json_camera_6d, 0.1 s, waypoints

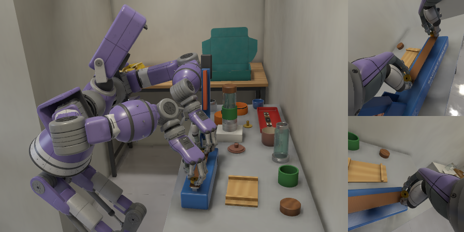R 63 190 1099, 6 93 37, 65 24 -72, 19, tips 15 29 124, 24 63 125, 6 63 125, -10 42 57. L 105 117 1280, 6 93 36, -70 -22 68, 19, tips 16 -29 124, 24 -63 125, 6 -63 125, -10 -43 56. Base. Camera 682, -6 -93 -37
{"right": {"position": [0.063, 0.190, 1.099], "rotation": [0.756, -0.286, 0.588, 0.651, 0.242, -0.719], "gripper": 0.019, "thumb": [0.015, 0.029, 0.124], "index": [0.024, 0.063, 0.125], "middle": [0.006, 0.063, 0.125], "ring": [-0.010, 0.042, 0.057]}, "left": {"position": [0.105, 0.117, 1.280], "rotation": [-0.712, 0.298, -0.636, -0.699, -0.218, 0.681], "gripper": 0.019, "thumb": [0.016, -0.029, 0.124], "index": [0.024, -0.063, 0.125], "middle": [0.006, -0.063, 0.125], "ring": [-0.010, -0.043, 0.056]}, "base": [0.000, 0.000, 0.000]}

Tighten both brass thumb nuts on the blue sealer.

{"right": {"position": [0.063, 0.190, 1.098], "rotation": [0.733, -0.294, 0.613, 0.677, 0.232, -0.698], "gripper": 0.006, "thumb": [0.015, 0.029, 0.124], "index": [0.024, 0.063, 0.125], "middle": [0.006, 0.063, 0.125], "ring": [-0.010, 0.041, 0.057]}, "left": {"position": [0.106, 0.117, 1.280], "rotation": [-0.683, 0.307, -0.662, -0.727, -0.206, 0.655], "gripper": 0.006, "thumb": [0.016, -0.029, 0.124], "index": [0.024, -0.063, 0.125], "middle": [0.006, -0.063, 0.125], "ring": [-0.010, -0.042, 0.056]}, "base": [0.000, 0.001, 0.000]}
